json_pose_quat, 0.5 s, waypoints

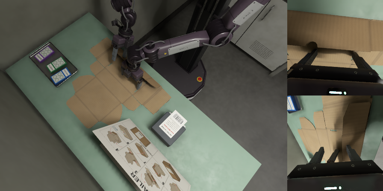R 486 -141 74, 52 13 -84, -85 1 -53, 70. L 519 -20 16, 18 0 -98, -1 100 0, 110. Base. Camera 760 314 902, -24 -24 -94, -72 70 1
{"right": {"position": [0.486, -0.141, 0.074], "rotation": [0.240, -0.687, 0.670, -0.147], "gripper": 0.070}, "left": {"position": [0.519, -0.020, 0.016], "rotation": [0.092, -0.003, 0.996, 0.001], "gripper": 0.110}, "base": [0.000, 0.000, 0.000]}

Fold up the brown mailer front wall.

{"right": {"position": [0.492, -0.142, 0.052], "rotation": [0.241, -0.687, 0.669, -0.148]}, "left": {"position": [0.523, -0.015, 0.024], "rotation": [0.088, 0.002, 0.996, 0.009], "gripper": 0.070}}
